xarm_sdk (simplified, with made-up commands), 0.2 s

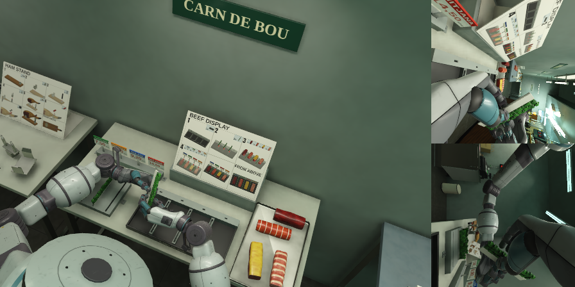R 554 186 223, 59 73 -34, -57 68 46, 24, tips 21 36 154, 30 80 154, 6 80 155. L 606 217 221, -49 -79 37, -56 61 56, 1, tips 21 -45 153, 30 -64 155, 6 -67 154. Base. Camera -109 -258 1492, 63 20 -75, 41 -90 11
right.set_servo_cartesian([553.6, 186.3, 223.0, 126.4, 55.3, 172.0])
right.set_gripper_position(170)
right.move_thumb(21.1, 35.5, 153.6)
right.move_index(29.7, 79.5, 154.2)
right.move_middle(6.0, 80.1, 154.7)
left.set_servo_cartesian([605.5, 217.0, 221.4, 56.9, -47.7, -5.9])
left.set_gripper_position(6)
left.move_thumb(21.4, -44.7, 153.3)
left.move_index(29.7, -64.4, 154.9)
left.move_middle(6.4, -67.5, 154.4)
base.move(0.0, 0.0, 0.0)

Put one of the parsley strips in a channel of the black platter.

right.set_servo_cartesian([553.3, 185.9, 223.1, 126.4, 55.3, 172.0])
right.set_gripper_position(107)
right.move_thumb(21.1, 42.5, 153.6)
right.move_index(29.7, 76.5, 155.2)
right.move_middle(6.0, 75.0, 154.7)
left.set_servo_cartesian([605.5, 217.1, 221.4, 57.0, -47.8, -5.9])
left.set_gripper_position(0)
left.move_thumb(23.9, -56.8, 149.9)
left.move_index(28.9, -57.0, 151.8)
left.move_middle(6.1, -65.0, 152.7)
base.move(0.0, -0.1, 0.0)
